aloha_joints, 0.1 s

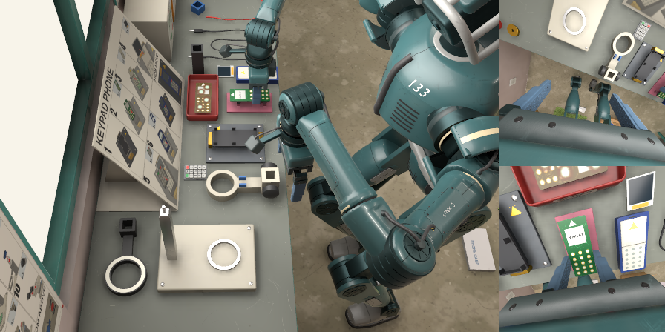R joints 90 62 -101 122 -96 81 -110, 379 -244 45, 1 0 -100, -16 -99 0, 42. L joints 106 40 -82 110 -72 102 -107, 393 140 237, 0 0 -100, 0 -100 0, 110. Torso joints 350. Base. Camera 619 741 1177, -13 -55 -82, -98 18 3
[1.847, 0.701, -1.435, 1.929, -1.257, 1.784, -1.864, 1.00, 1.575, 1.074, -1.758, 2.124, -1.673, 1.409, -1.928, 0.39, 0.350, 0.000, 0.000, 0.000]

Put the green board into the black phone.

[1.846, 0.702, -1.435, 1.928, -1.258, 1.785, -1.865, 1.00, 1.647, 0.967, -1.750, 2.081, -1.602, 1.453, -1.873, 0.34, 0.350, 0.000, 0.000, 0.000]
